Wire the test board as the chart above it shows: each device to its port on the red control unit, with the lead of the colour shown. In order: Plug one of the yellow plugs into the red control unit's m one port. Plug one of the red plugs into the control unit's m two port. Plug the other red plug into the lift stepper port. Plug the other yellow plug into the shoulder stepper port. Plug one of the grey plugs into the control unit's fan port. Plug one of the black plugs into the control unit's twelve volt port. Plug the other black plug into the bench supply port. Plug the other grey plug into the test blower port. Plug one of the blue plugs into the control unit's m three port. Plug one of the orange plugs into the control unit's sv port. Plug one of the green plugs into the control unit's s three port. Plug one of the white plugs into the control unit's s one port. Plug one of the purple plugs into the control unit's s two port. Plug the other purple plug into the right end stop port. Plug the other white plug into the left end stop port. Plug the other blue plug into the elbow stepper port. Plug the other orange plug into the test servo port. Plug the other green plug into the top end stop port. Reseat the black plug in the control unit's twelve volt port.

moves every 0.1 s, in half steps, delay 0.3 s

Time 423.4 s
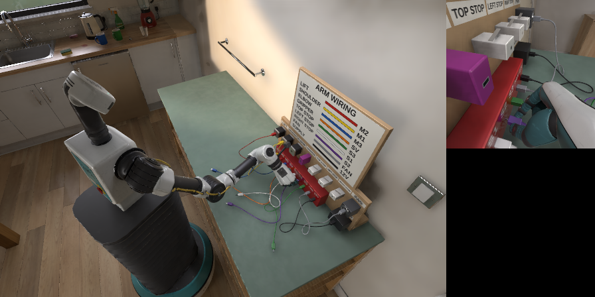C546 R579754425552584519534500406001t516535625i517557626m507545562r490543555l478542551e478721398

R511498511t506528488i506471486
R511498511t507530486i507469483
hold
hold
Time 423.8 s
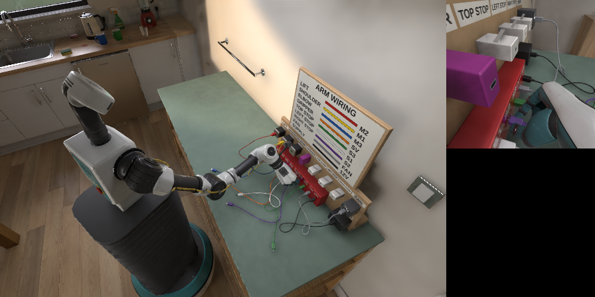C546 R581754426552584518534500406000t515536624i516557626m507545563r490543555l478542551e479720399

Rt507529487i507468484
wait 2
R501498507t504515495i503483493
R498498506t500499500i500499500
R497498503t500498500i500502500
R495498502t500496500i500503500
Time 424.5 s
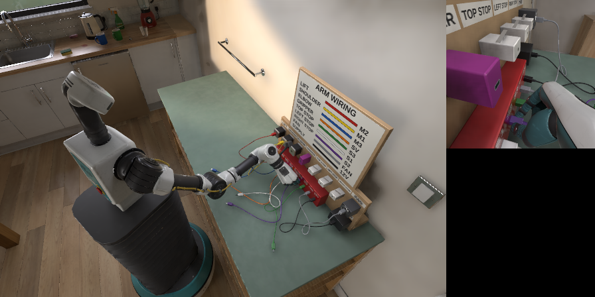C546 R581753426552584518534500406000t515536624i516558626m507545563r490543555l478542551e479719400

Rt500491500i499507499m500500502r500499502l500499501
Ri499507498m500500504r500496503l501497503
R496496500t500495500i499506498m500499504r500499505l501498505
Ri500502500m499499507r500499504l500499503
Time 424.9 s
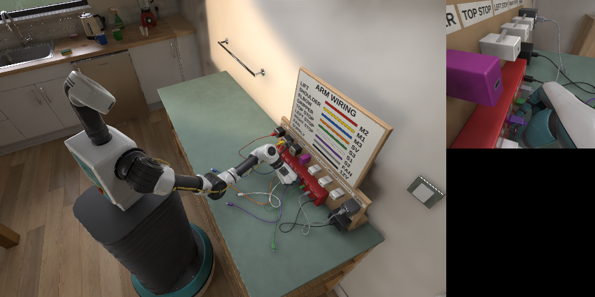C546 R581754426552583519534500406005t515533624i515562626m507545563r490543555l478542551e479720399

Ri500499501r500500507l500500502
Rm500501504r500499505l500501503
Rt500499501m500500502
R496494498t500497501i500501500m500500502r500500502l500500503
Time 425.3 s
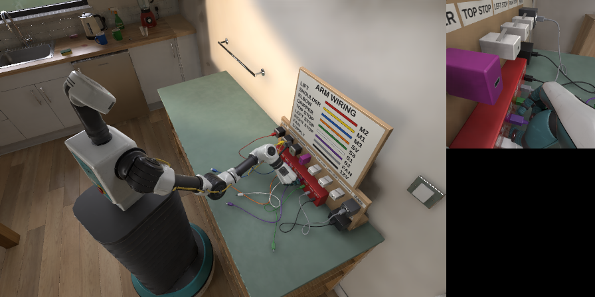C546 R581754426552583519534500406013t515528624i515569625m506543569r490541561l478539555e479720399

R494492498i500501500
R489482495t500496500m500500502
R481468494
R470454489500498500500t500499500l501500501
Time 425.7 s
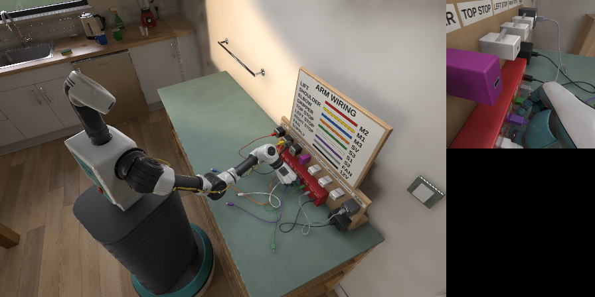C546 R581753426552583519534500406013t515527625i515568626m506543573r490540566l478540558e479720399

R460442487498494504500t500501500
R452442486500484511500
R446450490499470517500
R440464494500458522500
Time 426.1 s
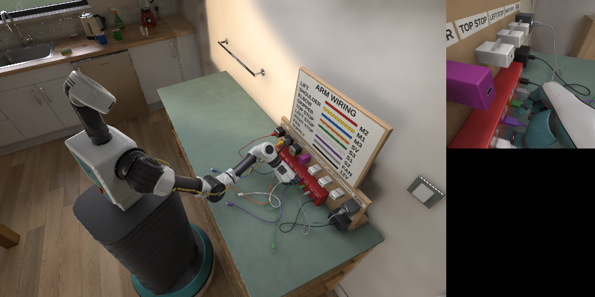C546 R576747425551584520535500406016t515524625i515568626m506543574r490540566l479539559e476724395

R440478499500450526500
R444486500500444526500
R443490502501440524500
R442492504502438520500
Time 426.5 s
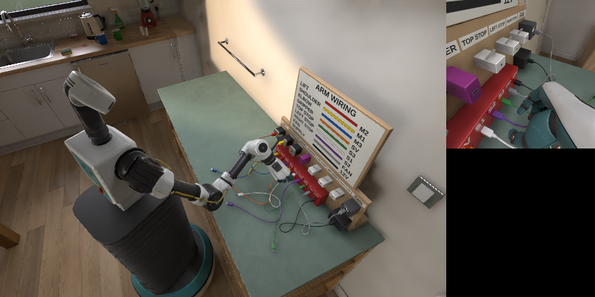C546 R564739424535589530555506417015t515525625i515568626m506543574r490540566l479539560e474728385

R442492504504438517500
R444494505503436514500
R444494505504436510500
R444496505505436509500
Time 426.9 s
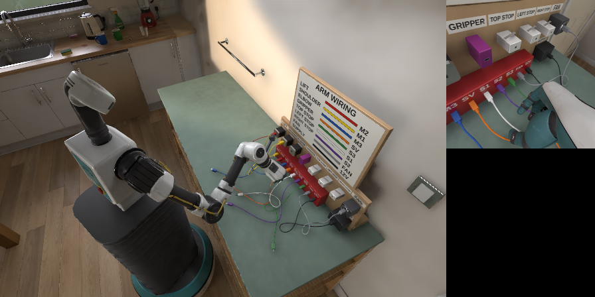C546 R552738425506592539583517447015t515525625i515568626m506543574r490540566l479539560e476728370

R444496505508436508500
R445496507508436508500
R447496508508438506500
R447498508510438502500
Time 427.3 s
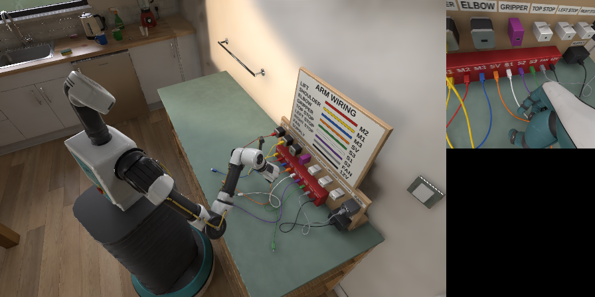C546 R540737426482591538596524489015t515525625i515568626m506543574r490540566l479539560e479723350

R445498507513438501500
R444498509514438502500
R444498509514438502500
R446500510515438500500
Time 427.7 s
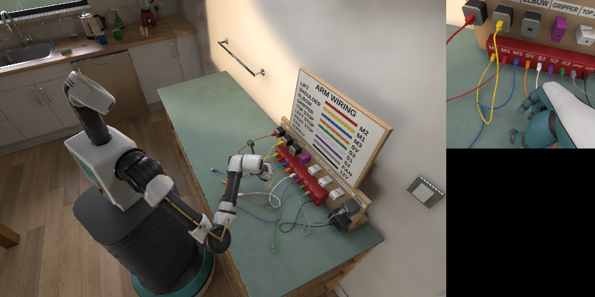C546 R528737427464588531591526533015t515525625i515568626m506543574r490540566l479539560e484710334

R446502510518438499500
R446502510522440500500
R444502509523442503500
R445502507523444503500
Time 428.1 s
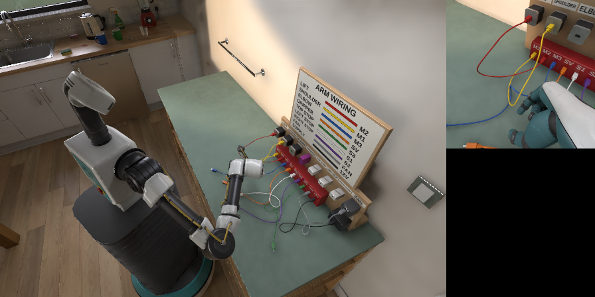C546 R515738428452585520567521571015t515525625i515568626m506543574r490540566l479539560e487701328

R449502509523448503500
R458500508519458501500
R469500506514470502500
R481498503508484501500
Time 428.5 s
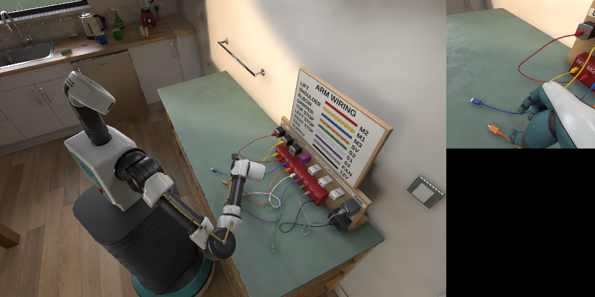C546 R503739430444582510528507596015t515525625i515568626m506543574r490540566l479539560e487703330

R493498501504494502500
hold
hold
hold
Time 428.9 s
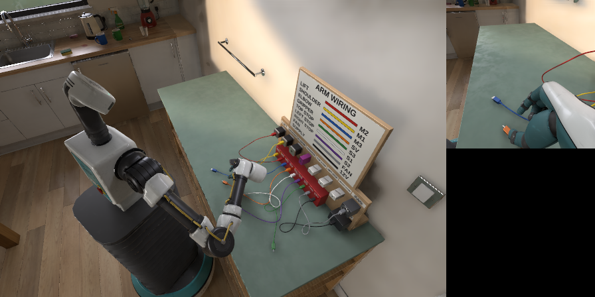C546 R498739430442581508514500599015t515525625i515568626m506543574r490540566l479539560e486706332

hold
R497498501
R499500502
hold
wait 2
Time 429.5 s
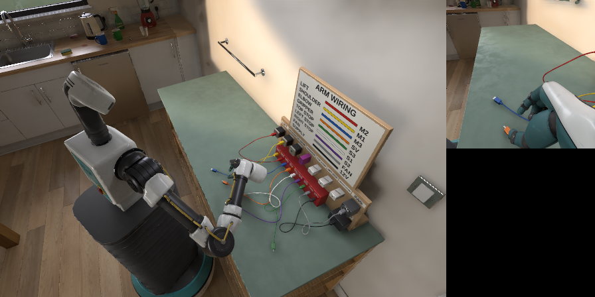C546 R498739430442581508514500599015t515525625i515568626m506543574r490540566l479539560e486707332

B499498495
B497493481
B494486464
R500498496500500500500 B491480450
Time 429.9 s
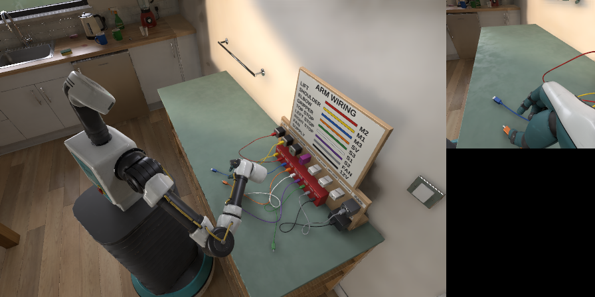C546 R499739430442581508514500599015t515525625i515568626m506543574r490540566l479539560e485707332

B490478445
B491480450
B493485461
B496492479
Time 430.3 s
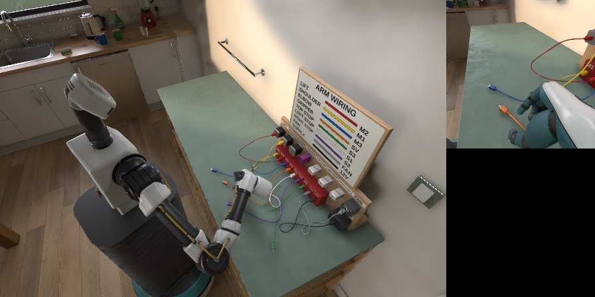C546 R507740403444581517529500596015t515525625i515568626m506543574r490540566l479539560e480707312

hold
hold
hold
hold
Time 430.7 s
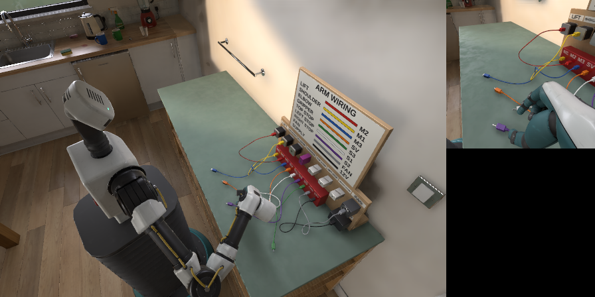C546 R508739394445581520534500594015t515525625i515568626m506543574r490540566l479539560e475708302

hold
hold
hold
R497496503
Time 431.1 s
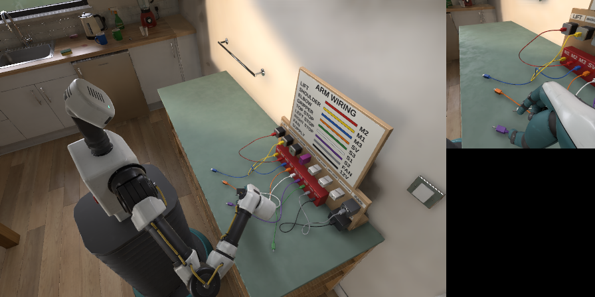C546 R508740395445581520534500594015t515525625i515568626m506543574r490540566l479539560e475707302

hold
hold
R493508506
R485522509
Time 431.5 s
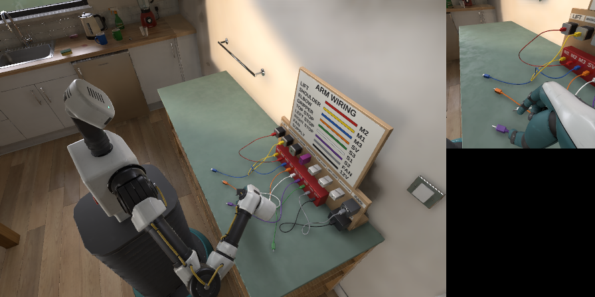C546 R508739395445581520534500594015t515525625i515568626m506543574r490540566l479539560e475707302

R473544517500502500500
R465560522
R462568523500502500500
R468564519500502500500
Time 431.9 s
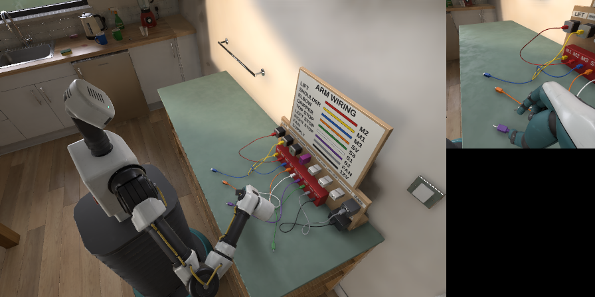C546 R505746397445581520535500594015t515525625i515568626m506543574r490540566l479539560e472712304

R475554513
R484540508
R492526503
R497516503
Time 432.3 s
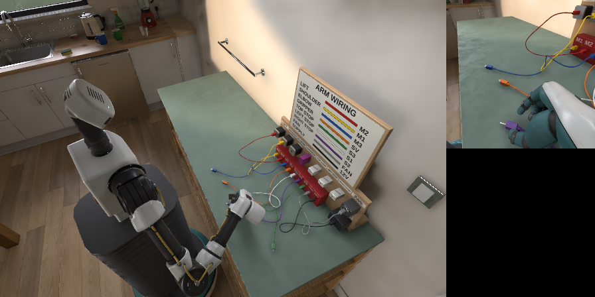C546 R499758400445581521536500593015t515525625i515568626m506543574r490540566l479539560e461725312

hold
R497500501
hold
Rt499501500
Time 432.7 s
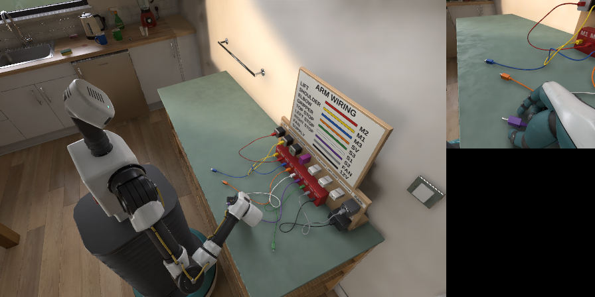C546 R499762401445581521536500593015t516525625i515568626m506543574r490540566l479539560e459727314

hold
Rt499506500i500494500
R497502501
Rt499506500i500493500
Rt499506499i501493499
Rt499506499i501492499
Ri501493500
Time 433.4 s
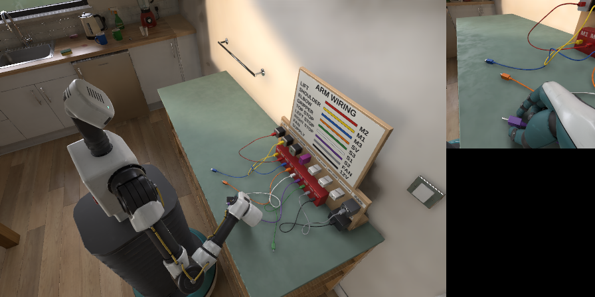C546 R499762401445581521536500593009t516530625i515564626m506543574r490540566l479539560e459727314

Rt498505500i500495500
Rt499510497i501490496m500500499r500500499l500500499
Rt501522491i504480490m500500497r500500497l500500497
Rt502531485i506472484
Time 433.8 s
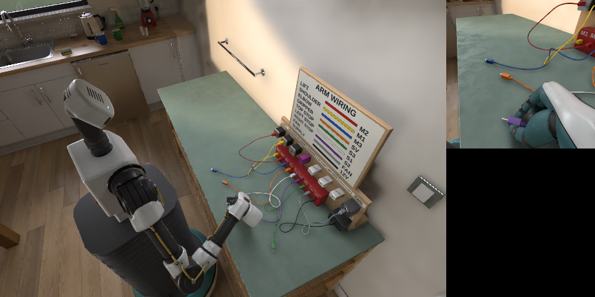C546 R499762401445581521536500593003t517533625i516558626m506543574r490540566l479539560e459727314

Rt502530486i503473485m500500497r500500497
R499500502500502500500t503530487i499473485m500500497r500500497l501500498
R499500502t504529487m500500497r500500497l501501498
Ri505472486m500500497r500500497l501501498
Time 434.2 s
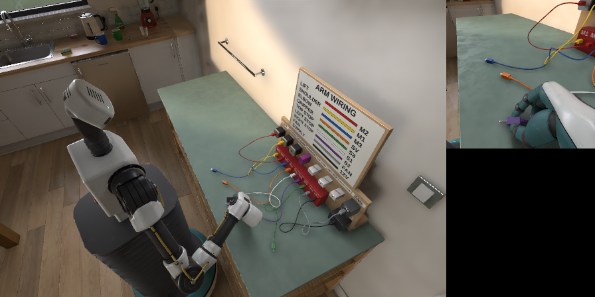C546 R498762401445581521536500593000t516535624i519556625m506543571r490540563l479540557e459727314

Rm500500497r500500497l500500498
R497498501
R497492501m500500497r500501497l500500498
R499476502
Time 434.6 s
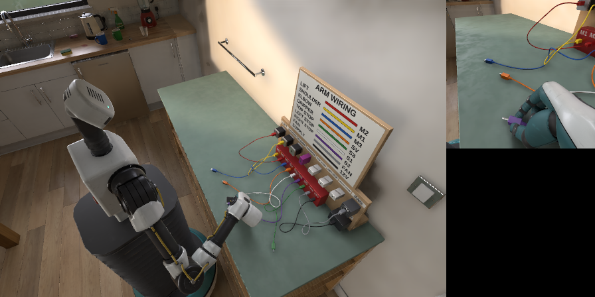C546 R499762401445581521536500593000t517535624i516556625m507544567r490540560l479540554e459727313

R501454503t502522491i504478490m500500497l500501498
R509432499496508498500t501514496i502486495r499501498
R522420494492518499500t501513496i502487495m500501498
R539418490487530499500r499501499l500501499
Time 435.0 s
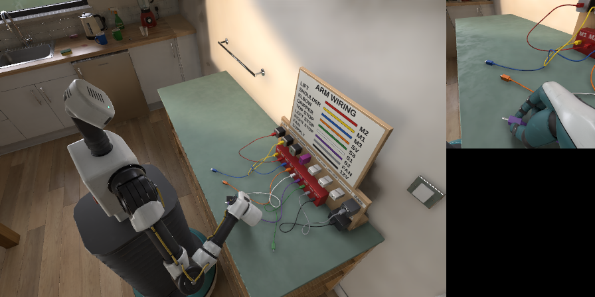C546 R499758401445581522536500593000t517535624i516557625m507544564r490541557l479540552e460725312

R554428486483542499500r500502499
R563440483478550500500
R568452483478556500500t502515495i503485495
R571458482483558499500t502519493i503482493
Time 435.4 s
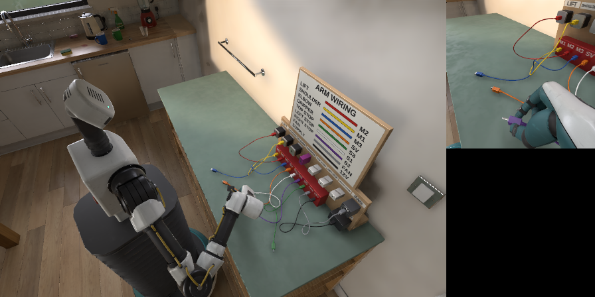C546 R506742398451583525554507584001t516534624i516557625m507545563r490542556l478542551e469713303

R571462482485560500500t503522492i504479491
R569464481485560500500t503524490i504477489
R568464483487562499500t503527488i505474487
R566466482490560498500t504529486i506472485
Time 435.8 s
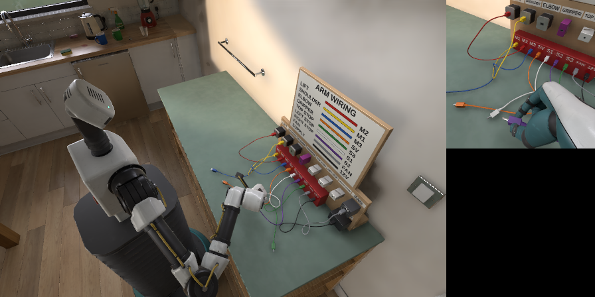C546 R521734394462587531582517554001t516535624i516557625m507545563r490543555l478542551e474707301

R566468482493560497500
R566472482493560497500t503529487
R565476484493562495500
R563478483496562494500
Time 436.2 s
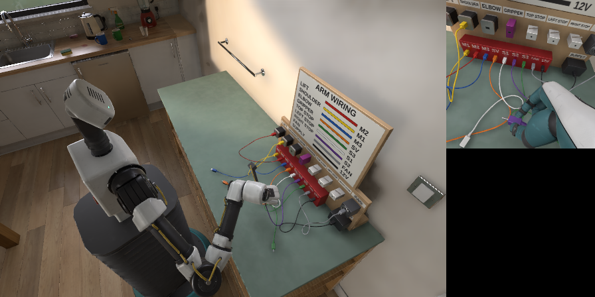C546 R536727390478590539597519513000t517535624i516557625m507545563r490543555l478542551e476714310

R563480485497560492500
R563480483498560490500
R563484485498560488500
R563488483499560487500
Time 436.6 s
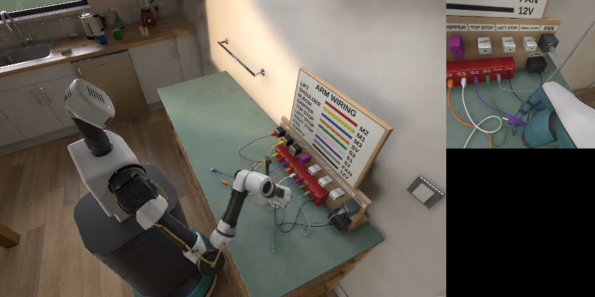C546 R553722385502591542593514465000t517535624i516556625m507545563r490543555l478542551e478723330

R565490486501560483500
R565492486501558481500
R565496486502556479500
R566502489503554477500
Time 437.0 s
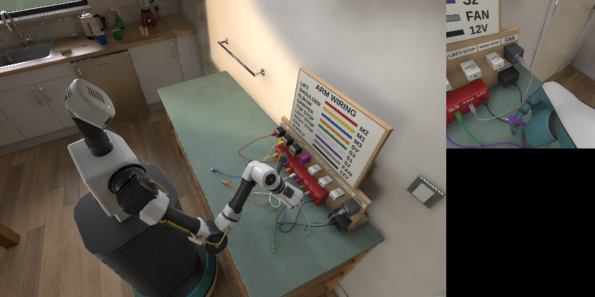C546 R566719381525590537574507433000t517535624i516556625m507545563r490543555l478542551e480724349

R566510493501550477500
R563516500501538481500
R555518508502526486500
R541516511499514491500
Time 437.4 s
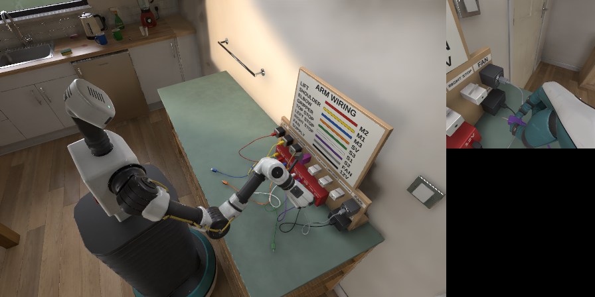C546 R583720377552582522541499409000t517535624i516556625m507545563r490543555l478542551e483721361

R523512512
R510504507t502526489i505475487
Rt501518494i503482493
Rt500513496i502487495
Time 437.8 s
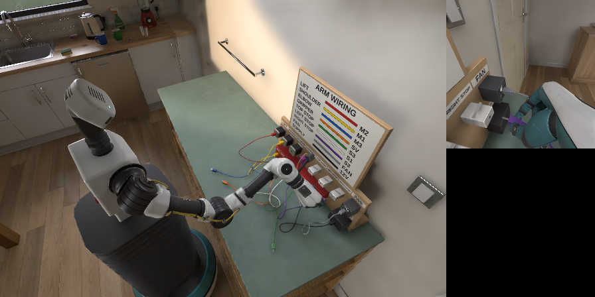C546 R591723379558580517532497405000t517535624i516556625m507545563r490543555l478542551e486717367

R497498501
Rt501513496
hold
R501496503501500503500
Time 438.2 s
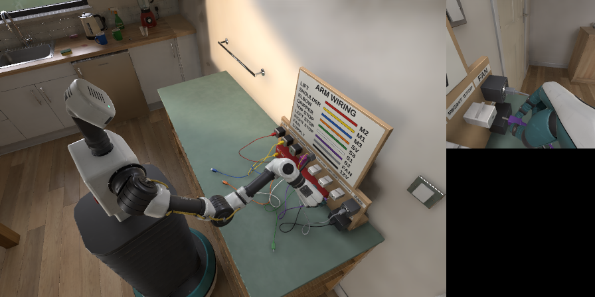C546 R592724379558580517532497405001t517534624i516557625m507545563r490543555l478542551e486717367

R507496505500498504500
R512496507500496506500
R514494508
R512494507499498502500
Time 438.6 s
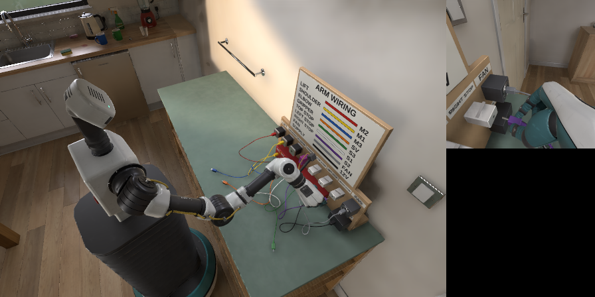C546 R593724379557580518533498406001t517534624i516557625m507545563r490543555l478542551e487716368

R510496508
R507496505
R503496503
hold
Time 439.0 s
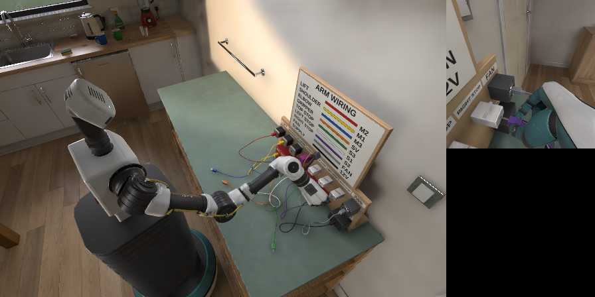C546 R596724381555582518534498406001t517534624i516557625m507545563r490543555l478542551e489712370

R499496502
hold
hold
hold
R503496503t501518493i503482492
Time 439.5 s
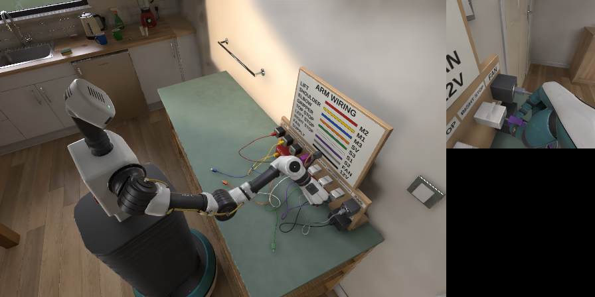C546 R597724381555582518534498406001t517534624i516557625m507545563r490543555l478542551e490711371

R508496508t502521492i504479491
R511496509t503524490i505477489
R511498509t503526489i505474487
R511496511t504529487i506471485
R511498511
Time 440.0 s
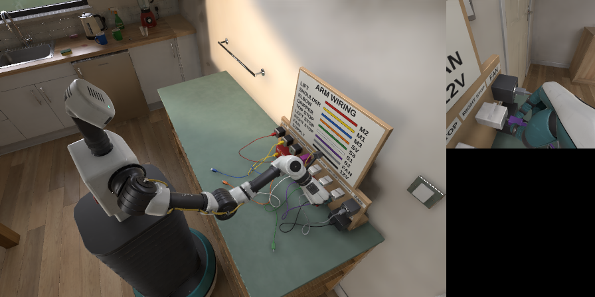C546 R598724382555582518534498406001t516535624i516557625m507545563r490543555l478542551e491710372

R511498511
R511498511t506528487
hold
hold
